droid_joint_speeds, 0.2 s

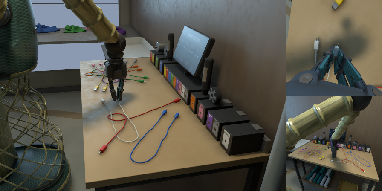R joints 138 48 15 121 -78 -46 -53, 596 -369 35, 0 0 -100, 98 19 0, 12. Torso joints 660. Base. Camera 565 -1401 523, 13 89 -43, 99 -13 2

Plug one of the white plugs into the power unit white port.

[0.41, 0.10, 0.04, 0.04, 0.27, -0.38, -0.15, 1.00, -0.004, 0.000, 0.000, 0.00]
